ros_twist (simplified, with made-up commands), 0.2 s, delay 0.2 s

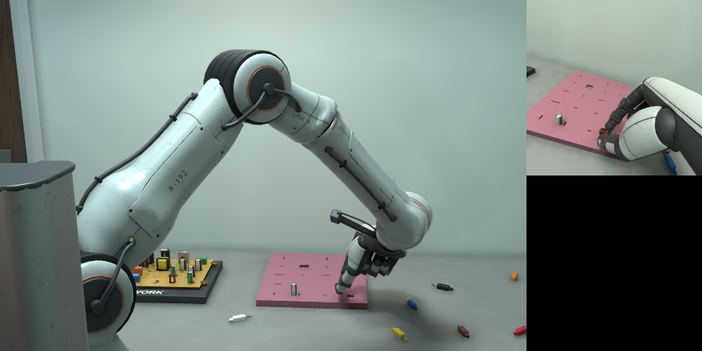R 625 -341 54, 20 37 -91, 98 -10 18, 0, tips 32 53 178, 29 85 179, 8 57 91, -14 53 84, -30 54 77. Base. Camera -658 -344 593, 96 14 -23, 13 -99 -3

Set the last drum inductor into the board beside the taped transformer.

twist: {linear: {x: 0.019, y: -0.005, z: 0.007}, angular: {x: -0.99, y: 0.35, z: -0.39}}
gripper: {position: 0.000}
thumb: {thumb_x: 0.000, thumb_y: 0.000, thumb_z: 0.000}
index: {index_x: 0.000, index_y: 0.000, index_z: 0.000}
middle: {middle_x: 0.000, middle_y: 0.000, middle_z: 0.000}
ring: {ring_x: 0.000, ring_y: 0.000, ring_z: 0.000}
little: {little_x: 0.000, little_y: 0.000, little_z: 0.000}
cmd_vel: {linear: {x: 0.000, y: 0.000}, angular: {z: 0.00}}
